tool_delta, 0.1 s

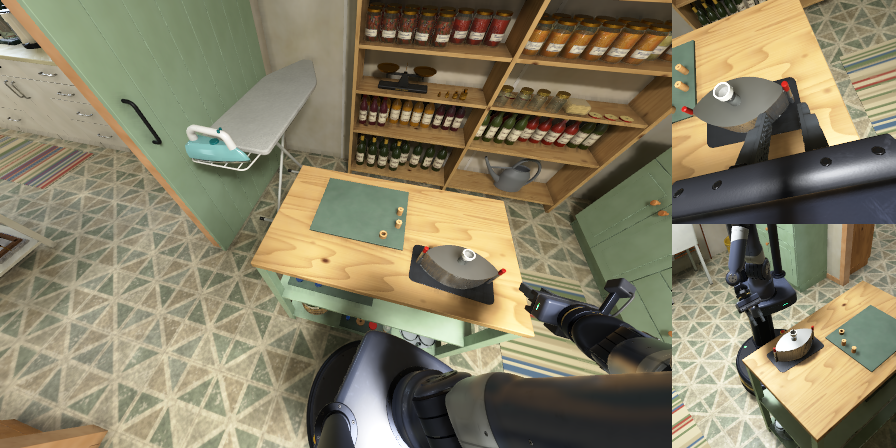R 469 520 181, 22 69 69, 96 -1 -30, 33. Base. Camera 1524, 0 81 59, 100 0 0

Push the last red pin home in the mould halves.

R500500493500500500500 B500500500
